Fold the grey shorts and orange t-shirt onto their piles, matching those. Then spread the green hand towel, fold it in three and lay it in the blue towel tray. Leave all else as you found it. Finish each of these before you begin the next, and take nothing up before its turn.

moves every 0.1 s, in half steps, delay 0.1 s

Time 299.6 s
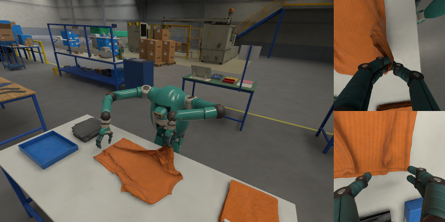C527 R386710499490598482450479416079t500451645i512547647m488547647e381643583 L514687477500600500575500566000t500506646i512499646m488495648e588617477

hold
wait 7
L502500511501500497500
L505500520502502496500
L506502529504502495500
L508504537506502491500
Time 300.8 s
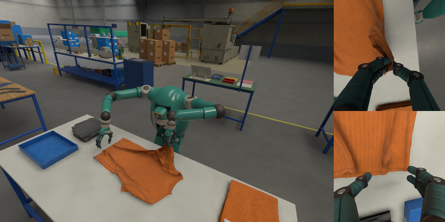C527 R386709500490598482450479416079t500451645i512547647m488547647e381643583 L515687480502600501576498565000t500506646i512499646m488495648e588617477

L511506545508502490500
L512508547508504490500
L514510546510504489500
L515514547510504489500
L515518547508502490500
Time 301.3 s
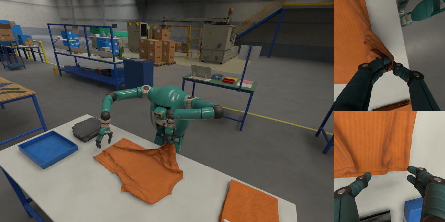C527 R386709500490598482450479416079t500451645i512547647m488547647e381643583 L518689492511599508577486562000t500506646i512499646m488495648e584618476

L514520546508502490500
L513520541508502490500
L512520535508502493500
L509516527506502494500
L507512519504502495500e488500496
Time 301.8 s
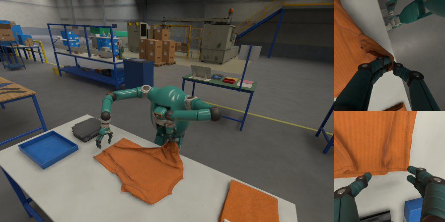C527 R386710500490598482450479416079t500451645i512547647m488547647e381643583 L522695503519597515577476559000t500506646i512499646m488495648e581621474

L503506510
hold
L500500500
hold
hold
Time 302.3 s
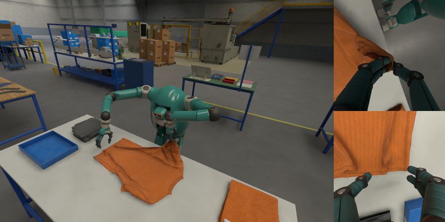C527 R386709500490598482450479416079t500451645i512547647m488547647e381643583 L523696505521597516577474559000t500506646i512499646m488495648e580621473

hold
hold
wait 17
L495496491
L488490479
L483486468
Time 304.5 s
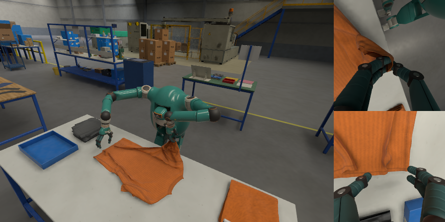C527 R386709500490598482450479416079t500451645i512547647m488547647e381644583 L522695503521597516577474558000t500506645i512499646m488495648e579620473

L478486460
L473486451
L470488446
L470494443
L470500443
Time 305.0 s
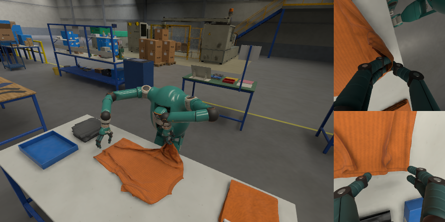C527 R386709500490598482450479416079t500451645i512547647m488547647e381643583 L514692490521597516577474558000t500506645i512499646m488495648e575621472

L469502441
L468504442
L470506443e469504495
L471508445e467504496
L471514448e466510495
